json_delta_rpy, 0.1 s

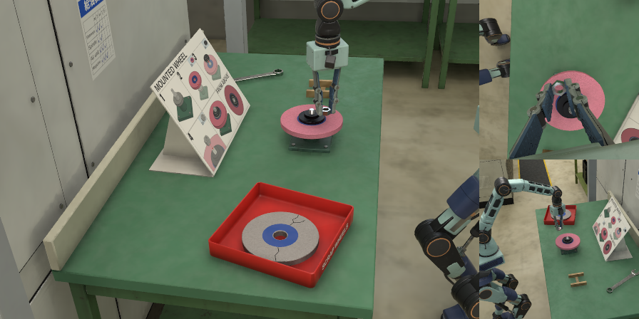R 539 -119 158, 0 -1 -100, 100 6 0, 23. Base. Camera 981 1288 935, -12 -83 -54, -98 17 -5

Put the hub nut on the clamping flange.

{"arm": {"position": {"x": 3.4, "y": -20.8, "z": -1.7}, "rotation": {"roll": 0.0, "pitch": -0.2, "yaw": 9.0}, "grip": 0.00}}
